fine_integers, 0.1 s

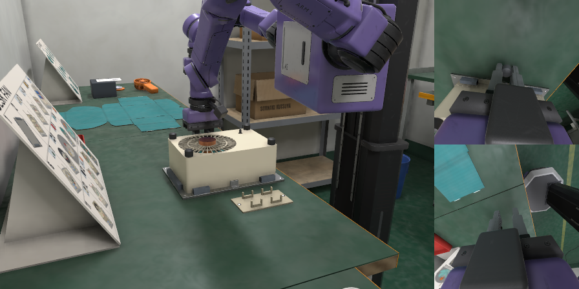R 356 -240 918, 0 0 -100, -100 -2 0, 26. L 383 25 816, 0 0 -100, -98 -22 0, 21. Base. Camera 508 963 1163, -16 -93 -32, -98 17 -1
35582,-24005,91797,22483,-21936,6,2644,38279,2504,81592,24496,-19653,-3,2094,0,0,0

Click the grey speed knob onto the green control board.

35587,-23990,91797,22480,-21934,10,2643,38080,2682,83330,24367,-19814,-6,48,-12,-1,3
